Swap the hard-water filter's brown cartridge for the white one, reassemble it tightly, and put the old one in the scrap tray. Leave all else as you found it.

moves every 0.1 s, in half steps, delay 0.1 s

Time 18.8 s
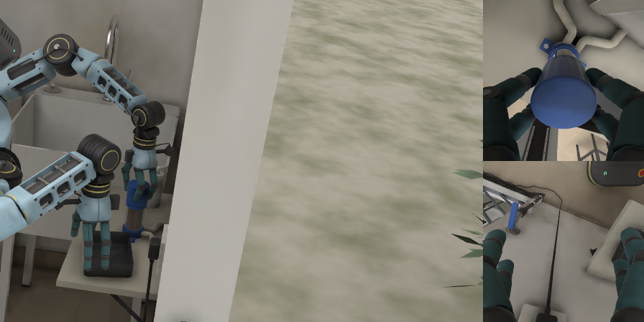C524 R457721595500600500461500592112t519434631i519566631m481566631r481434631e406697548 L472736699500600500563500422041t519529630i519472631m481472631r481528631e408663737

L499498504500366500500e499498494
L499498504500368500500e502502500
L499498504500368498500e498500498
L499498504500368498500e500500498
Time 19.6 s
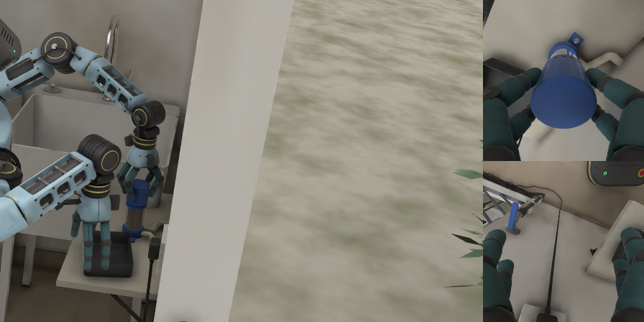C524 R457721595500600500461500592112t519434631i519566631m481566631r481434631e406697548 L472736699500600500574500567041t519529630i519472631m481472631r481528631e407662735

L497498504502366500500
L497498504500368500500e502500498
L497498504500376500500
L497498504500414500500
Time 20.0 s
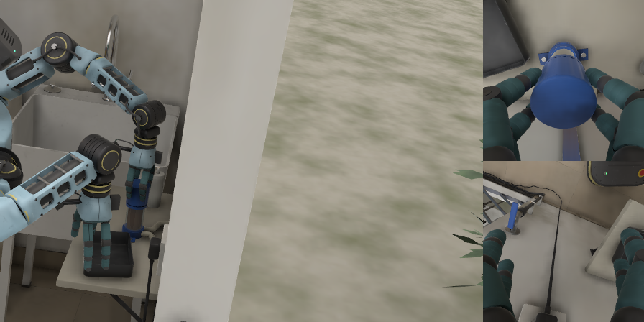C524 R457721595500600500461500592112t519434631i519566631m481566631r481434631e406697548 L472736699500600500501500600041t519529630i519472631m481472631r481528631e407661735

L497498504502456500500
hold
hold
L497498504500500500500
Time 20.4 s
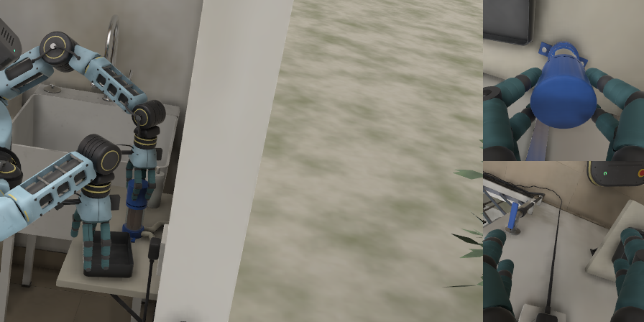C524 R457721595500600500461500592112t519434631i519566631m481566631r481434631e405697548 L472736699500600500464500593041t519529630i519472631m481472631r481528631e407660734

hold
Lt499482495i501530489m501529489r501471489
L498498502500504500500t500494499i500511498m500510498r500490498
L498498502500506500500t500501500i500499500m500499500r500501500
L498498502500508500500t500503500i500497500m500497500r500503500
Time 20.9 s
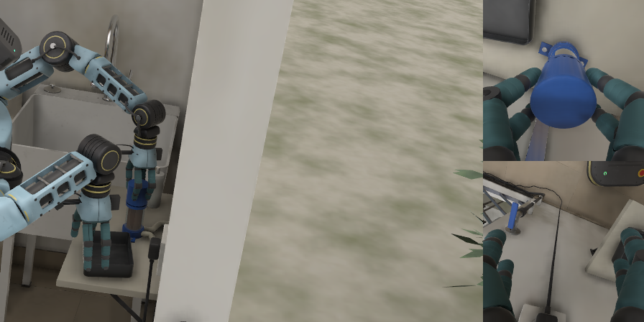C524 R457721595500600500461500592112t519434631i519566631m481566631r481434631e406697548 L472736699500600500464500593043t519529630i519470631m481471631r481529631e407660734

L498498502502512500500t500503500i500497500m500497500r500503500
L498500502502524500500
L496500501500540500500
L496500501500574500500
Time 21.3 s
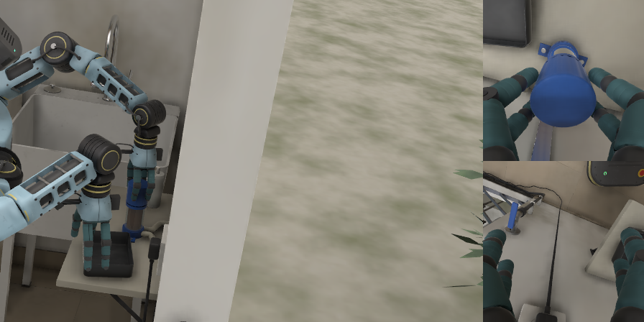C524 R457721595500600500461500592112t519434631i519566631m481566631r481434631e405697548 L472736699500600500473500596049t519532630i519467631m481468631r481531631e407661734

L496498501500606500500t500499500
L498498502500626500500
L496500501500634500500
L498500502500636500500
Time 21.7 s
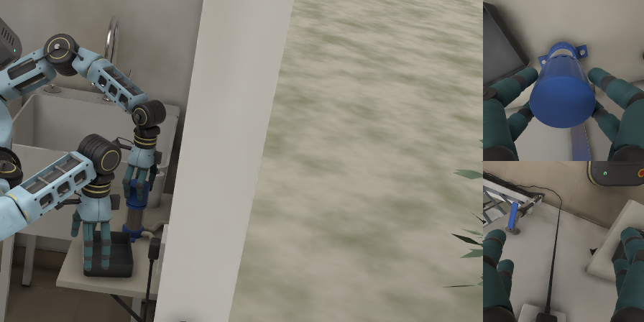C524 R457721595500600500461500592112t519434631i519566631m481566631r481434631e405697548 L472736699500600500536500593049t519532630i519467631m481468631r481532631e408664738

L496500501500636500500
L498498502500636500500
L498498502500636500500
L498500502500636500500
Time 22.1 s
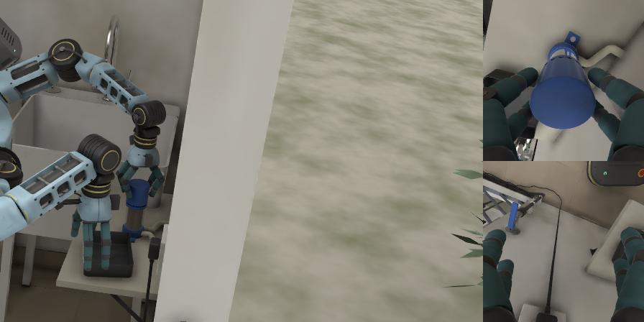C524 R457721595500600500461500592112t519434631i519566631m481566631r481434631e405697548 L472736699500600500597500526049t519532630i519467631m481467631r481532631e411670744

L498500502500636500500
L496500501500636500500e506520511
L498498502500636500500m500501500
L498500502498636500500
